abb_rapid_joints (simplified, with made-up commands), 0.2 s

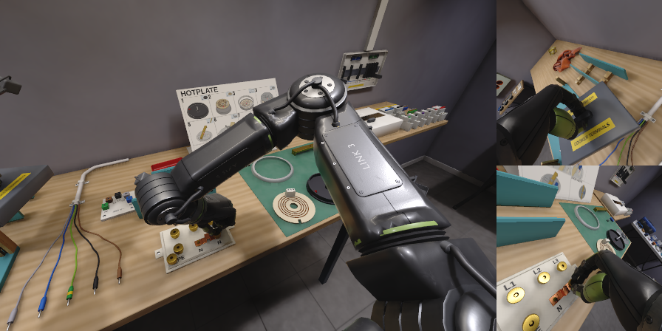R joints 112 22 -114 116 -92 102 -23, 410 -141 898, 0 1 -100, 35 -94 -1, 5, tips 15 37 124, 24 57 126, 7 57 125, -10 40 66, -22 39 60. L joints 100 15 -78 46 48 -109 85, 652 248 1047, -1 0 -100, -39 -92 0, 9, tips 15 -35 124, 23 -59 125, 6 -58 125, -10 -43 56, -22 -41 51. Torso joints 337. Base. Head -32 36. Camera 98 -45 1322, 69 -43 -59, -53 -85 0
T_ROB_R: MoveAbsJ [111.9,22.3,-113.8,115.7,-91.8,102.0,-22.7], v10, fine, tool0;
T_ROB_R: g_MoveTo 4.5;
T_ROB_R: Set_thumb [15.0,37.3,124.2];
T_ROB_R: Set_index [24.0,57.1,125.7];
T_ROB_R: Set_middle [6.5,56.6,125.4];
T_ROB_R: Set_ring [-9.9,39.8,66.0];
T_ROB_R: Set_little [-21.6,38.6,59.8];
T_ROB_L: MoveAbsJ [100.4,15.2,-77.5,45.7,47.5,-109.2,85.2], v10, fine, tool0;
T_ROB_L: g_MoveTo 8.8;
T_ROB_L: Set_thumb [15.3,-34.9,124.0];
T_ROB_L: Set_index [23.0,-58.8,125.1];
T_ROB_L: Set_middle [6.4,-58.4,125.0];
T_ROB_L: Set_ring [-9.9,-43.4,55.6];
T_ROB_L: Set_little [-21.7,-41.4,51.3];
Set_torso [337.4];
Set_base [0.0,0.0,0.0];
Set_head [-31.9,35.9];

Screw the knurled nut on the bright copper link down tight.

T_ROB_R: MoveAbsJ [114.9,29.4,-116.2,127.3,-107.1,92.3,-44.5], v300, fine, tool0;
T_ROB_R: g_MoveTo 5.2;
T_ROB_R: Set_thumb [14.9,37.2,124.3];
T_ROB_R: Set_index [24.0,57.0,125.7];
T_ROB_R: Set_middle [6.5,57.0,125.4];
T_ROB_R: Set_ring [-10.0,39.7,65.9];
T_ROB_R: Set_little [-21.4,38.6,59.8];
T_ROB_L: g_MoveTo 0.0;
T_ROB_L: Set_thumb [16.9,-53.8,117.0];
T_ROB_L: Set_index [22.2,-50.0,122.0];
T_ROB_L: Set_middle [5.3,-49.1,120.8];
T_ROB_L: Set_ring [-10.1,-43.7,55.3];
T_ROB_L: Set_little [-21.3,-41.4,51.3];
Set_head [-31.8,35.9];
